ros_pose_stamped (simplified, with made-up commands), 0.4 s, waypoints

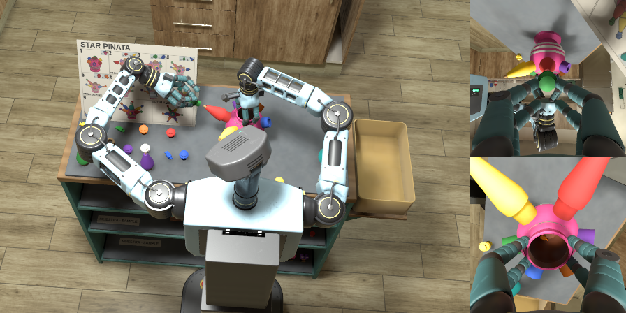R 489 4 1031, 1 0 -100, 95 32 1, 53, tips 18 -34 131, 19 36 131, -19 36 131, -19 -34 131. L 510 192 1078, -9 -89 -45, 100 -10 0, 23, tips 19 18 131, 19 -20 131, -19 -18 131, -19 20 131. Base. Camera -635 45 2566, 53 -1 -85, 5 -100 4
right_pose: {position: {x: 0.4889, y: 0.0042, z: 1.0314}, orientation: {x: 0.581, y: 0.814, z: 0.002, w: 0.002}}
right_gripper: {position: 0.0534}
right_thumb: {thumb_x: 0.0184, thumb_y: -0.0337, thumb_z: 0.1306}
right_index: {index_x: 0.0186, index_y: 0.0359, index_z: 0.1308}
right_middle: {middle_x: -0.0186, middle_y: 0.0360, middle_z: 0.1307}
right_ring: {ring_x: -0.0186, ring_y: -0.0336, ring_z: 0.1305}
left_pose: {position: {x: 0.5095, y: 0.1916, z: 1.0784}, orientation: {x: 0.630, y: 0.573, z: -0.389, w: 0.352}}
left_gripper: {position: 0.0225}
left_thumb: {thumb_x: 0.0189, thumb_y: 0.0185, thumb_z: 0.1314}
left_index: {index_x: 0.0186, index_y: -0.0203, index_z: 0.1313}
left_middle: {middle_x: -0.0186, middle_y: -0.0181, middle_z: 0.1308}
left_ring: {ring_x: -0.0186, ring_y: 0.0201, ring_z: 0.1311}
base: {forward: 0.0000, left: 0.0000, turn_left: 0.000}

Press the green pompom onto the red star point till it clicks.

right_pose: {position: {x: 0.4881, y: 0.0043, z: 1.0258}, orientation: {x: 0.581, y: 0.814, z: 0.000, w: 0.002}}
right_gripper: {position: 0.0385}
right_thumb: {thumb_x: 0.0181, thumb_y: -0.0227, thumb_z: 0.1295}
right_index: {index_x: 0.0206, index_y: 0.0139, index_z: 0.1268}
right_middle: {middle_x: -0.0166, middle_y: 0.0150, middle_z: 0.1267}
right_ring: {ring_x: -0.0166, ring_y: -0.0146, ring_z: 0.1270}
left_pose: {position: {x: 0.5088, y: 0.1789, z: 1.0711}, orientation: {x: 0.630, y: 0.573, z: -0.389, w: 0.352}}
left_gripper: {position: 0.0207}
left_thumb: {thumb_x: 0.0183, thumb_y: 0.0173, thumb_z: 0.1311}
left_index: {index_x: 0.0186, index_y: -0.0189, index_z: 0.1310}
left_middle: {middle_x: -0.0186, middle_y: -0.0182, middle_z: 0.1307}
left_ring: {ring_x: -0.0186, ring_y: 0.0194, ring_z: 0.1314}
base: {forward: -0.0001, left: 0.0000, turn_left: 0.000}
